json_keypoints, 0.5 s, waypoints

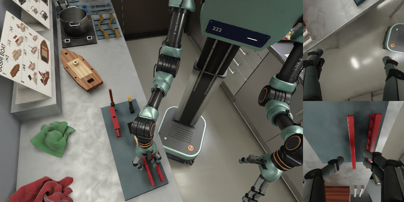R 608 -157 97, 26 22 -94, -66 75 0, 42, tips 0 -30 146, 12 30 147, -12 29 147. L 558 203 235, 25 -21 -94, -97 -11 -23, 126, tips 0 75 145, 12 -74 147, -12 -74 147. Base. Camera 826 -125 926, -54 -14 -83, -35 93 8
{"right": {"points": [576.5, -183.4, 209.7, 628.2, -179.9, 97.1, 587.1, -133.1, 96.9], "thumb": [0.0, -30.1, 145.5], "index": [11.5, 29.7, 147.0], "middle": [-11.5, 29.0, 147.1]}, "left": {"points": [527.8, 228.7, 348.6, 487.1, 194.6, 218.5, 628.4, 211.3, 252.1], "thumb": [0.0, 75.2, 145.4], "index": [11.5, -74.1, 146.5], "middle": [-11.5, -74.1, 146.5]}, "base": [0.0, 0.0, 0.000]}

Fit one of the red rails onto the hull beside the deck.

{"right": {"points": [577.8, -182.8, 189.8, 623.8, -172.8, 77.1, 594.1, -139.0, 77.0], "thumb": [0.0, -21.3, 145.5], "index": [11.5, 19.4, 147.0], "middle": [-11.5, 18.6, 147.1]}, "left": {"points": [527.6, 228.7, 348.6, 487.1, 194.6, 218.4, 628.3, 211.3, 252.1]}}
